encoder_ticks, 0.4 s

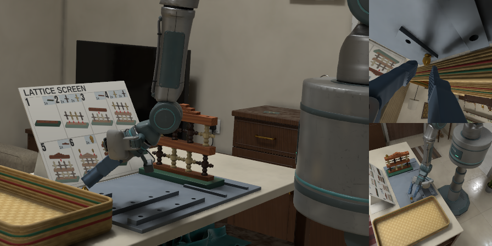R joints -5 73 103 -22 -43 2, 664 115 934, 66 31 -68, -43 90 0, 30. Torso joints 471. Base. Camera -258 1245 1329, 50 -85 -17, -86 -51 5
1995,2881,3214,1797,1558,2071,30,471,0,0,2048

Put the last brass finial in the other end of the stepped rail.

1999,2881,3213,1792,1560,2074,30,471,0,0,2048
